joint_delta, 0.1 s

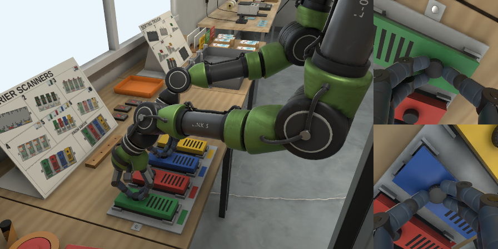R joints -19 5 73 27 -48 135, 496 -40 54, -2 -2 -100, -63 -78 3, 14, tips 0 -16 145, 12 14 146, -12 16 147. L joints -15 0 79 -27 -49 -134, 495 150 54, -3 -1 -100, 95 32 -3, 14, tips 0 16 145, 12 -16 146, -12 -15 146. Torso joints 816. Base. Camera 173 670 623, 28 -81 -52, -95 -32 0

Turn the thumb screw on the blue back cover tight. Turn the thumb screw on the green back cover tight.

R499498501499505501487t500506497i500495498m500492497 L499500498499502500486t500494498i500507498m500505499 B500500500
